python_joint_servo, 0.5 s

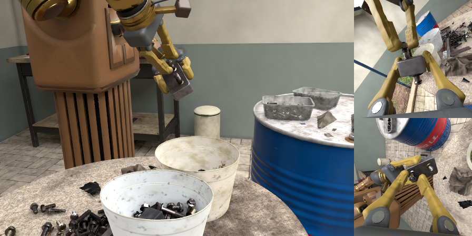R joints 127 -8 -55 116 77 -92 101, 394 -324 247, 20 64 -74, -14 -73 -67, 23. L joints 36 -10 114 88 19 26 -18, 407 -309 205, 36 -93 -10, -84 -28 -48, 45. Torso joints 520. Camera 586 -950 341, -26 91 -32, 97 26 -3
right.servo_j([2.219, -0.143, -0.954, 2.026, 1.348, -1.612, 1.765])
right.gripper.move(0.023)
left.servo_j([0.637, -0.170, 1.996, 1.534, 0.325, 0.452, -0.310])
left.gripper.move(0.045)
torso.move(0.520)

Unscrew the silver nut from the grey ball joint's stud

right.servo_j([2.170, -0.174, -1.000, 2.021, 1.378, -1.673, 2.638])
right.gripper.move(0.009)
left.servo_j([0.636, -0.169, 1.996, 1.538, 0.324, 0.453, -0.310])
left.gripper.move(0.033)
